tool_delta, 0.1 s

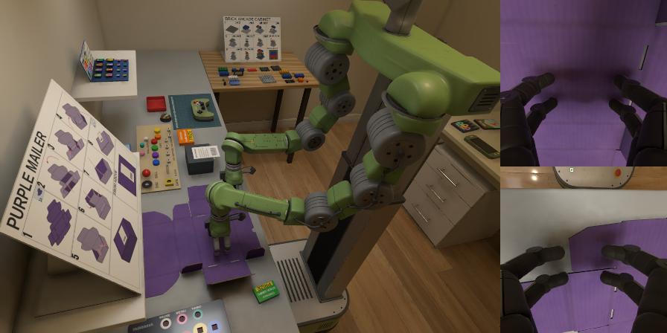R 31 972 855, 5 99 -15, 28 -15 -95, 39, tips 18 -28 130, 18 27 131, -18 28 131, -18 -27 130. L -12 966 631, 0 100 -1, 29 -1 -96, 72, tips 18 44 147, 18 -44 147, -18 -44 147, -18 44 147. Base. Camera 1767, 7 68 73, 99 -11 0

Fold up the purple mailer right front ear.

R502499502500500500499t500500500i500500500m500500500r500500500 L501500517501500500499t500500500i500501500m500500500r500500500 B500500500
